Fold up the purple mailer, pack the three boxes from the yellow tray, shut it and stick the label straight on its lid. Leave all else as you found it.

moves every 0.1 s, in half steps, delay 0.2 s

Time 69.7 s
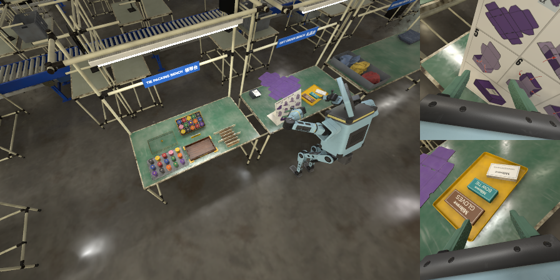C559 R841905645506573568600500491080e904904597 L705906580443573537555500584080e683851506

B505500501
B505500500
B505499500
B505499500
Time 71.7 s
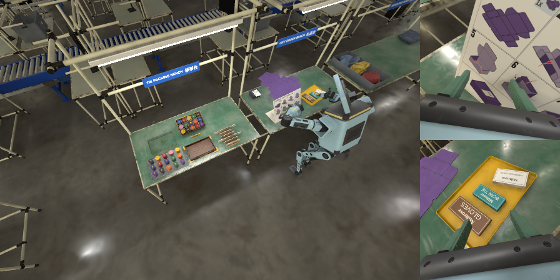C559 R837905656506573568600500492080e900904608 L702906590443573538555500584080e680851516

B504499500
B504499500
B503500500
B503500500
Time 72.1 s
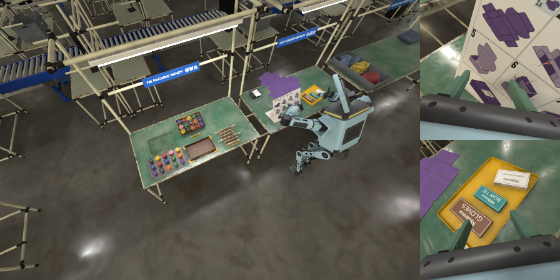C559 R837905657506573568600500492080e900904610 L701906591443573538555500584080e679851517

B503500500
B503499500
hold
B502500500
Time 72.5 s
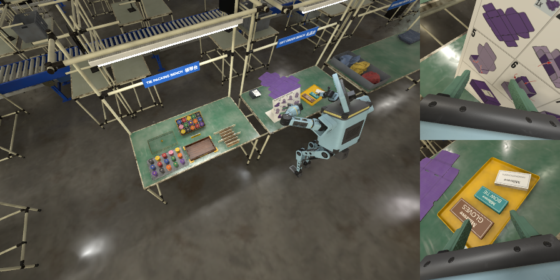C559 R836905658506573568600500492080e899904611 L701906592443573538555500584080e679851519

hold
hold
hold
hold
